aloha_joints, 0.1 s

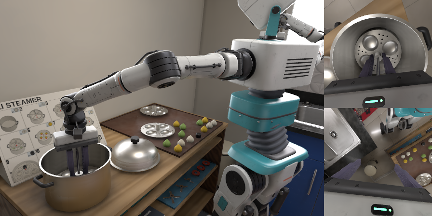R joints 147 76 -109 119 -59 115 -112, 300 -351 396, 0 0 -100, 34 94 0, 128. L joints 74 104 -105 68 107 -63 -39, 189 738 64, 0 0 -100, -3 100 0, 32. Torso joints 397. Base. Camera -519 868 558, 80 -51 -33, -52 -85 5
[1.294, 1.812, -1.838, 1.180, 1.860, -1.104, -0.681, 0.25, 2.565, 1.319, -1.896, 2.069, -1.027, 2.009, -1.963, 1.00, 0.397, 0.000, 0.000, 0.000]

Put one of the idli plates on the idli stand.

[1.294, 1.813, -1.838, 1.181, 1.860, -1.103, -0.680, 0.35, 2.565, 1.319, -1.896, 2.068, -1.027, 2.009, -1.964, 1.00, 0.397, 0.000, 0.000, 0.000]
